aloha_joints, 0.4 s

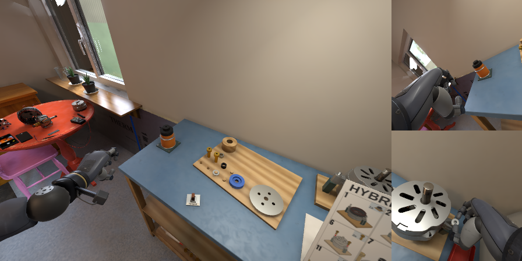R joints 105 112 -108 83 83 -48 16, 334 -735 136, 7 11 -99, 76 -65 -2, 6, tips 18 31 107, 18 61 108, 6 45 64, -10 42 57, -22 41 52. L joints 63 75 -84 129 -4 -42 87, 539 242 177, 56 -12 -82, -80 18 -57, 16, tips 17 -25 106, 17 -68 108, 6 -44 74, -10 -40 66, -22 -39 60. Torso joints 752. Base. Camera 136 -10 618, 79 -8 -60, -10 -99 0
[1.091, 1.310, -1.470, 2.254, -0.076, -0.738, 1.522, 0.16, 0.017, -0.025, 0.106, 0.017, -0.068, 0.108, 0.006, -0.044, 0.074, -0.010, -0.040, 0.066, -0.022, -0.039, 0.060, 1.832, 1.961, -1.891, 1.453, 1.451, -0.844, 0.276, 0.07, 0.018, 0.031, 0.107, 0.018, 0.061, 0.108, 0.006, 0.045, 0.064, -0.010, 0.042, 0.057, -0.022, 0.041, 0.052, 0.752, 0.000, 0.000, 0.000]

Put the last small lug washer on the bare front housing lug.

[1.091, 1.310, -1.470, 2.253, -0.076, -0.737, 1.523, 0.16, 0.017, -0.025, 0.107, 0.017, -0.068, 0.108, 0.006, -0.044, 0.073, -0.010, -0.040, 0.066, -0.021, -0.039, 0.060, 1.830, 1.960, -1.900, 1.455, 1.449, -0.833, 0.281, 0.00, 0.018, 0.033, 0.105, 0.019, 0.057, 0.106, 0.006, 0.045, 0.064, -0.011, 0.042, 0.057, -0.021, 0.041, 0.052, 0.752, 0.000, 0.000, 0.000]
